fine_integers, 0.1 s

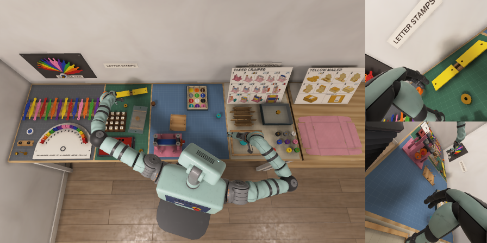R 426 -201 147, 22 -3 -98, 13 99 0, 71, tips 13 -3 105, 20 81 105, 5 81 105. L 481 662 146, -1 0 -100, -84 -54 0, 59, tips 13 -3 105, 20 -75 106, 5 -75 105. Base. Camera -39 28 1420, 35 10 -93, 27 -96 0
42626,-20141,14697,1940,29137,-206,7107,1262,-251,10471,2032,8119,10525,526,8111,10509,48090,66156,14638,27536,-15075,-86,5943,1252,-308,10451,2004,-7499,10551,523,-7522,10548,0,0,0

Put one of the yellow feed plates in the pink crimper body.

42440,-20088,14803,1927,29117,-227,7096,1276,-197,10460,2027,8139,10521,521,8131,10509,47905,66205,14702,27539,-15073,-38,5972,1263,-258,10443,2001,-7520,10550,517,-7511,10544,3346,-2750,-644
